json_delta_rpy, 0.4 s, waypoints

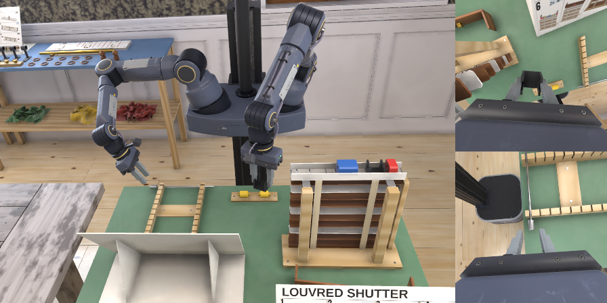R 314 -385 64, 0 47 -88, 100 0 0, 34. L 540 64 237, 0 0 -100, -43 -90 0, 39. Base. Camera 1456 75 1019, -80 -9 -59, -7 100 -7

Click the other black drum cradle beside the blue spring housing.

{"right": {"position": {"x": 0.1, "y": -0.1, "z": 0.0}}, "left": {"position": {"x": 13.4, "y": 54.5, "z": 127.4}, "rotation": {"roll": -0.1, "pitch": -0.1, "yaw": 14.2}, "grip": 0.27}, "base": {"forward": 0.0, "left": -0.2, "turn_left": 0.0}}
